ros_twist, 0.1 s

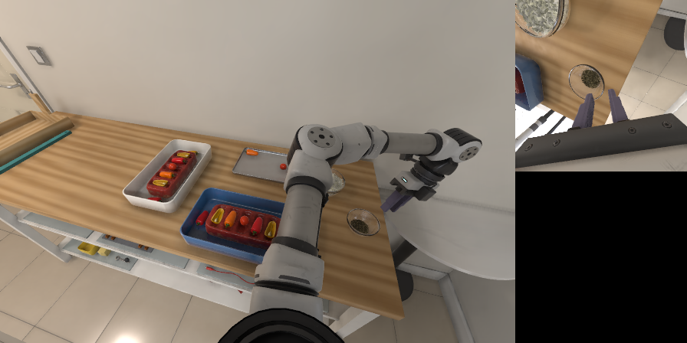R 717 -255 68, -17 29 -94, 46 -82 -34, 27. Base. Head 16 43. Camera 250 22 562, 70 20 -68, 27 -96 0

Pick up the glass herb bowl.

twist: {linear: {x: 0.004, y: 0.005, z: -0.012}, angular: {x: 0.00, y: 0.00, z: 0.00}}
gripper: {position: 0.027}
cmd_vel: {linear: {x: 0.000, y: 0.000}, angular: {z: 0.00}}
head: {pan: 0.00, tilt: 0.00}
